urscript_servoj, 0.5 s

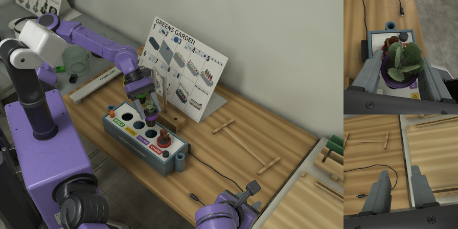R joints 134 107 81 120 76 88 -31, 453 -425 308, 73 30 -62, 37 -93 0, 32. L joints 129 65 60 130 119 51 -50, 401 73 200, 7 -73 -68, -99 -10 1, 53. Torso joints 648. Base. Camera 67 -749 1133, 31 61 -73, 89 -46 0
servoj([2.3406, 1.8682, 1.4194, 2.0887, 1.3306, 1.5294, -0.5368]) # right
rq_move(168) # right
servoj([2.2559, 1.1371, 1.0398, 2.2634, 2.0790, 0.8841, -0.8770]) # left
rq_move(112) # left
set_torso([0.648])
set_base([0.000, 0.000, 0.0000])

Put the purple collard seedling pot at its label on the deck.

servoj([2.1691, 1.1359, 0.9735, 2.2863, 2.0203, 0.7734, -0.8816]) # left
rq_move(119) # left
set_base([0.000, 0.000, 0.0002])
